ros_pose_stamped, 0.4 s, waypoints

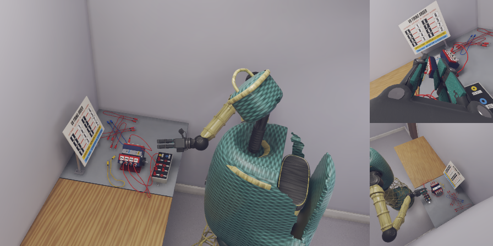R 548 -320 224, 95 20 -25, -2 -74 -67, 24. Base. Camera 56 934 1534, 21 -73 -65, -94 -34 8
pose: {position: {x: 0.5479, y: -0.3200, z: 0.2243}, orientation: {x: -0.760, y: 0.217, z: -0.540, w: 0.289}}
gripper: {position: 0.0238}
base: {forward: 0.0000, left: 0.0000, turn_left: 0.000}

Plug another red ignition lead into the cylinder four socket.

pose: {position: {x: 0.6899, y: -0.3510, z: 0.2235}, orientation: {x: -0.775, y: 0.360, z: -0.414, w: 0.314}}
gripper: {position: 0.0305}
base: {forward: -0.0002, left: 0.0000, turn_left: -0.001}
